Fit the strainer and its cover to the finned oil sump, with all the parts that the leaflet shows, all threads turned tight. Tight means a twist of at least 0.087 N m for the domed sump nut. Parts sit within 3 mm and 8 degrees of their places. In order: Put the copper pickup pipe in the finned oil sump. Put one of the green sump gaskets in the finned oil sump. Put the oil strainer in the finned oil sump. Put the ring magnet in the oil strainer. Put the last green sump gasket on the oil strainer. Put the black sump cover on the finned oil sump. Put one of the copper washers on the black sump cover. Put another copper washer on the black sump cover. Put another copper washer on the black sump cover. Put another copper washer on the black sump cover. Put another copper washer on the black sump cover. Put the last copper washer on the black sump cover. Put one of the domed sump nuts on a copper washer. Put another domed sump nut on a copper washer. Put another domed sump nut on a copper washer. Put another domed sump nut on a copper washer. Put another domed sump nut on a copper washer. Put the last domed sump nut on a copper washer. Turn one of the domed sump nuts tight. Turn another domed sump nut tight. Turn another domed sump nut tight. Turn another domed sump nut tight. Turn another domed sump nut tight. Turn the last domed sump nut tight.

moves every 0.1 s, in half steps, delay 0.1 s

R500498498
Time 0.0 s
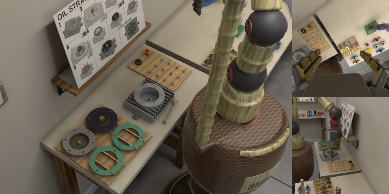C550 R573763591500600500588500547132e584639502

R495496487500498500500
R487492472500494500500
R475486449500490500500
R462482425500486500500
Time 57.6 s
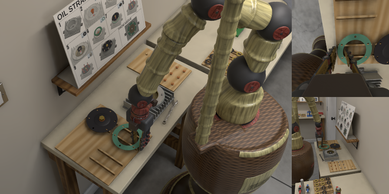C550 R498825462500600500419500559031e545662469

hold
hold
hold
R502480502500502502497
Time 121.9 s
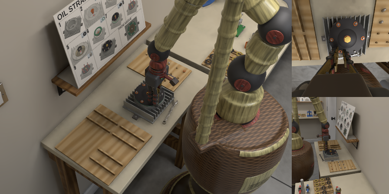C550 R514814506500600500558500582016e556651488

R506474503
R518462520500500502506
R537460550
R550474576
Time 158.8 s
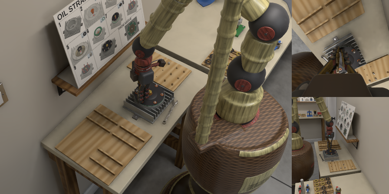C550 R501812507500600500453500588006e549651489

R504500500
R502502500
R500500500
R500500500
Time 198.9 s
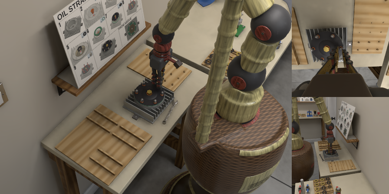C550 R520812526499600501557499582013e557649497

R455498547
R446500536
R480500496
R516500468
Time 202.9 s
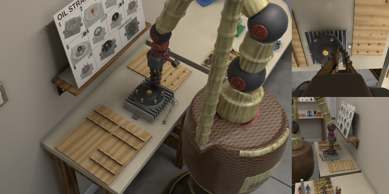C550 R517814528500600500557500582009e554650500

hold
hold
hold
hold
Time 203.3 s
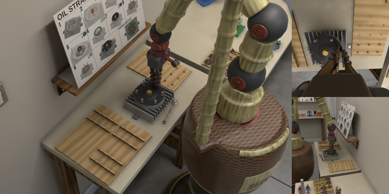C550 R517814529500600500557500582007e554650500

hold
R502498498500514500500
R502498498500530500500
R502496498500538502500
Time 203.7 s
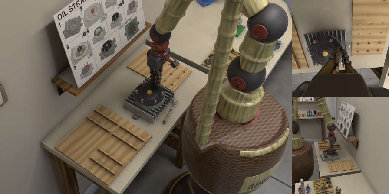C550 R517814529500600501563499578006e554650500

R502496498500538502500
R502496498498538500500
R502496498498536500500
R502496498500524502500
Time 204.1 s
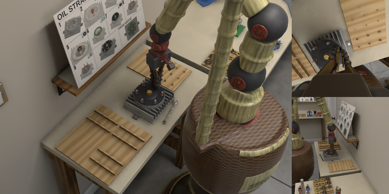C550 R517814529501600500582499558006e554650500

hold
hold
R502496498500502500511
hold
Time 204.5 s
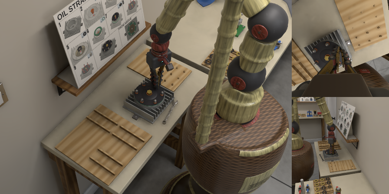C550 R517814529500600500585500552006e554650500

hold
hold
hold
R502498498
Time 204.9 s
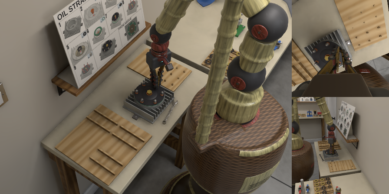C550 R517814529500600500586500552010e554650500

hold
hold
R502494498
R500478496
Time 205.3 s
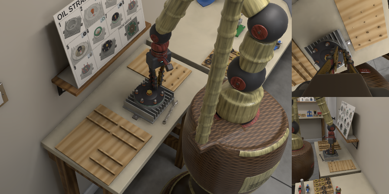C550 R517814528500600500586500552017e554650500

R497460492500498500496
R483450468500492500500
R464452442500486500500
R450474424500484500500
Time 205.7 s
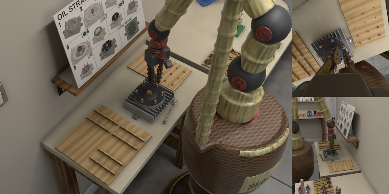C550 R513806524500600501584499555017e558647495

R447498420498484500500
R455516433496486502500
R467522452496490502500
R485524472498494502500
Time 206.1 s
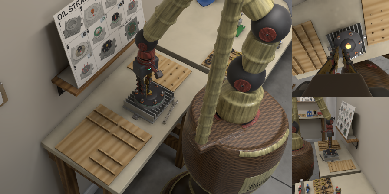C550 R503806509501600501577499564013e554646489

R495520487
R502514496
R502508498
hold
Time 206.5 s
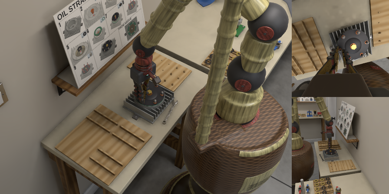C550 R501811506500600500576499565013e549649489

R502500500
hold
hold
hold
R507498493
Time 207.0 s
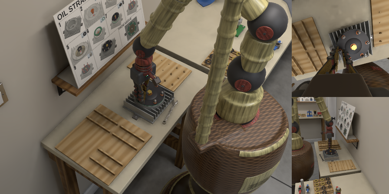C550 R501811507500600500576500565013e548650489

R512500485
R524500483
R527498489
R495498526
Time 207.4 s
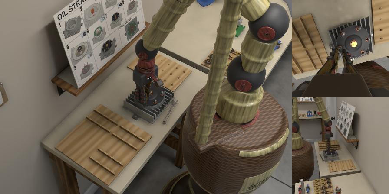C550 R504812504500600501576500565013e550649488

R464498554
R468500533
R489500487
R515498459
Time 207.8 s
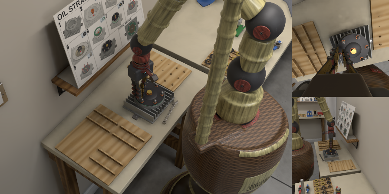C550 R499812509500600499576500565013e547651491

R524494460
R533496471
R529498491
R494500534
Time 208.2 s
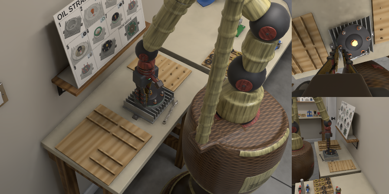C550 R504812503500600501576499565013e549649487

R459498562
R466500532
R494498485
R517496460
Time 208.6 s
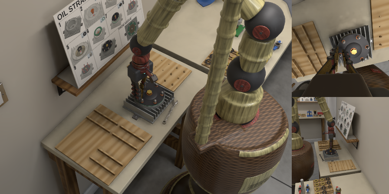C550 R498812509500600499576500565013e546651491

R524494460
R531498471
R531500491
R496498532
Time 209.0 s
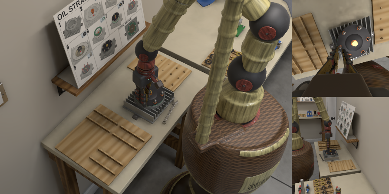C550 R504812503500600501576499565013e549649487

R459498560
R466500534
R491500487
R515496459
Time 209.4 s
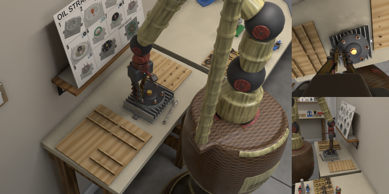C550 R498813509500600499576500565013e546651491

R524494460
R531496471
R529498493
R496498534
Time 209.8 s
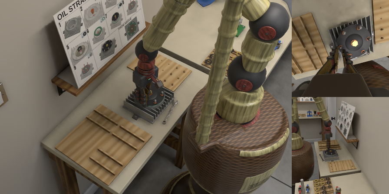C550 R504812503500600501576499565013e549649487

R459498560
R466500532
R494500485
R515496459
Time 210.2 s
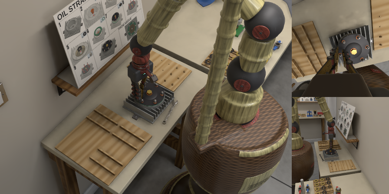C550 R498813509500600499576500565013e546651491

R524494462
R531496471
R531500491
R494500532
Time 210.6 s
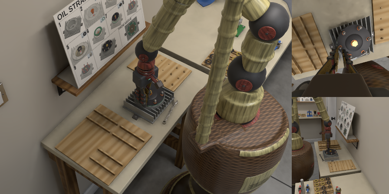C550 R504812503500600501576499565013e549650487

R459498560
R466500534
R491498487
R514496461
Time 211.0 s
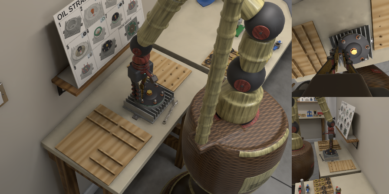C550 R498813510500600500576500565013e546651491

R524494460
R544496463
R551498471
R526500503
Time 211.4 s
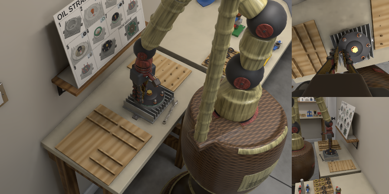C550 R499812508497600503575500566014e549649488

R471500547
R466502534
R487502492
R510498465
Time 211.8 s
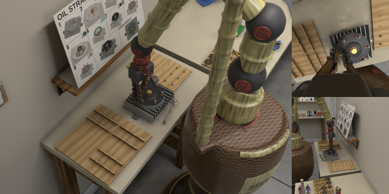C550 R499813509500600500576500565013e546651491

R524494460
R542496462
R551500471
R506498515
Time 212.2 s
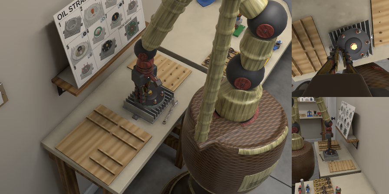C550 R502812506499600502576499565013e549649488

R464500556
R469502541
R498502496
R517502476
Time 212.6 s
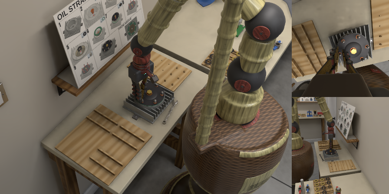C550 R499812509500600499576500565013e546651491

R516504482
R509504493
R502502500
hold
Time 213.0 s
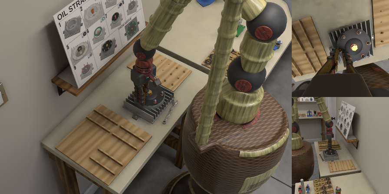C550 R501814507500600500576500565013e546651490

R502498500
R504496498500500500487
hold
hold
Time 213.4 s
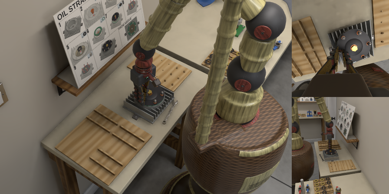C550 R501814507500600500576500565013e546651490

hold
hold
hold
hold
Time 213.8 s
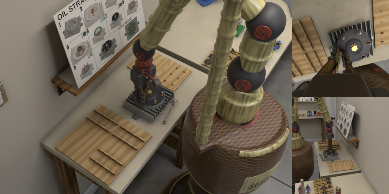C550 R501814507500600500576500565008e546651490

hold
hold
hold
R502498498500524500500
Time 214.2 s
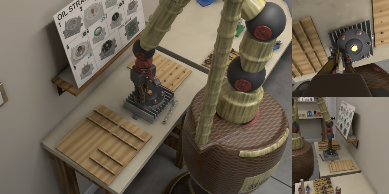C550 R501814507500600500576500565007e546651490

R502498498500550502500
R502498498500558502500
R502498498500558500500
R502498498500558500500
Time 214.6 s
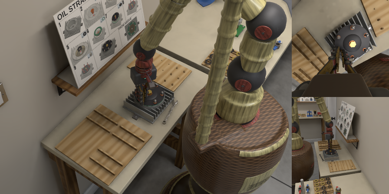C550 R501814507500600500594500535006e546651490

R502498498500556502500
R502498500500536502500
hold
R502496500500504500500
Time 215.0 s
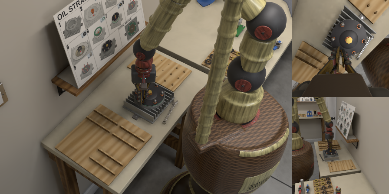C550 R501814507500600500600500505006e546651490

hold
hold
R502496500500502502511
hold
hold
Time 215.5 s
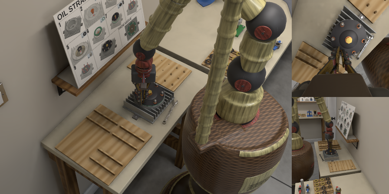C550 R501814507500600500600500504006e546651490

hold
hold
hold
R504496498
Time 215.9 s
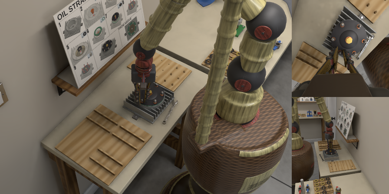C550 R501814507500600500600500504017e546651490

R504482500
R503464508500496500496
R506450535500490500500
R507450563500484500500
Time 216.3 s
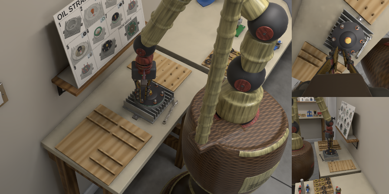C550 R502809508500600500600500506017e549649489

R507470581500480498500
R506494587502480498500
R507516567502484498500
R504528541502488500500
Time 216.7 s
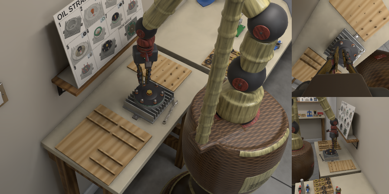C550 R503805526500600499598500519013e553647495

R504528519
R505518507
R504510502
R502506500
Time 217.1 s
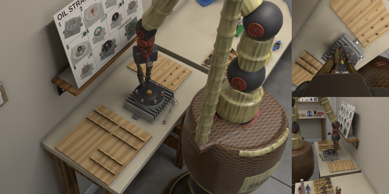C550 R503810530500600500597500523013e549651500

hold
R502500500
hold
hold
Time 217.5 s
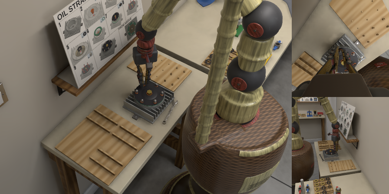C550 R503812530500600500597500523013e548652500

hold
R503498490
R504498482
R513498475
R520498480
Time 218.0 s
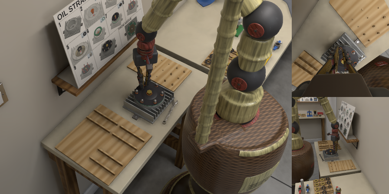C550 R503812527500600500597500523013e548651500

R507498525
R493498566
R485500543
R487500492
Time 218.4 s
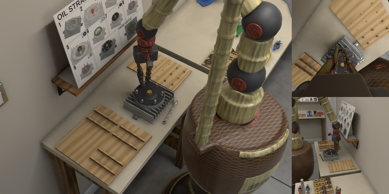C550 R503812533499600500597501523013e548652502

R494496459
R505494456
R514494461
R523498478
